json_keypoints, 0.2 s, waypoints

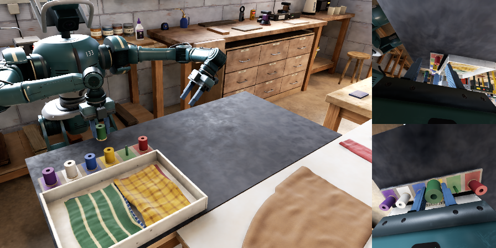R 443 -37 117, -1 -1 -100, -1 100 -1, 36. L 479 325 170, -7 -64 -76, 100 -10 0, 58. Base. Camera 1314 -293 651, -70 51 -50, 58 81 2
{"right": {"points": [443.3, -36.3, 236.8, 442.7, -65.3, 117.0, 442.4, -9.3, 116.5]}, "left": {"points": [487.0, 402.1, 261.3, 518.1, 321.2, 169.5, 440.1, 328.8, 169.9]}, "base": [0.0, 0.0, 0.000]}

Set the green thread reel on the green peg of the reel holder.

{"right": {"points": [491.9, 13.9, 236.8, 491.8, -10.8, 116.8, 491.0, 38.4, 116.7]}, "left": {"points": [488.0, 401.4, 261.7, 518.9, 320.6, 169.7, 440.9, 328.2, 170.2]}, "base": [0.1, -0.1, 0.000]}
